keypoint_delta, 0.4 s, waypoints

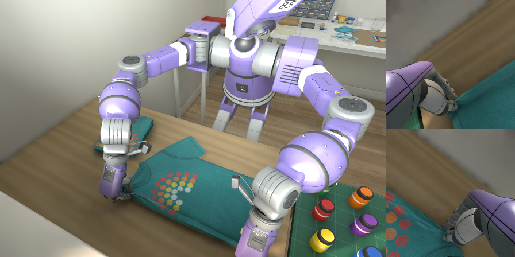R -206 595 354, 11 97 23, -41 26 -87, 0, tips 15 35 125, 21 51 126, 2 51 126, -13 47 122. L 127 594 196, 11 97 23, 41 -26 87, 0, tips 14 -40 125, 21 -52 126, 4 -50 125, -12 -47 122. Base. Camera 1404, 0 67 74, 100 1 0

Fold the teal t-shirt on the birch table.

R499502497498501497502498505t505538481i497478490m503488494r500500499 L502502498499499501500499501t505465482i498521490m500509495r500500500 B500500500
